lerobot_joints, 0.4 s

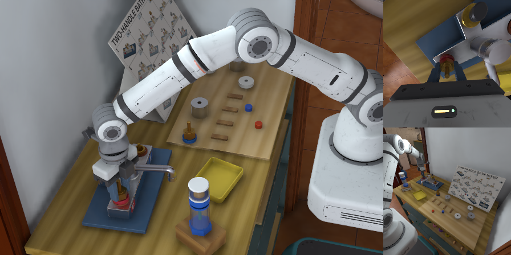R joints -31 47 75 0 58 52, 617 337 83, 0 0 -100, -35 -94 0, 32. Torso joints 492. Camera 106 1329 1230, 23 -72 -65, -96 -28 -3
{"j1.pos": -31.2, "j2.pos": 46.6, "j3.pos": 75.3, "j4.pos": -0.3, "j5.pos": 58.0, "j6.pos": 51.8, "grip.pos": 29, "t1.pos": 492.4}

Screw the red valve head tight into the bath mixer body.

{"j1.pos": -31.1, "j2.pos": 46.2, "j3.pos": 75.9, "j4.pos": -0.2, "j5.pos": 57.4, "j6.pos": 99.7, "grip.pos": 18, "t1.pos": 492.5}
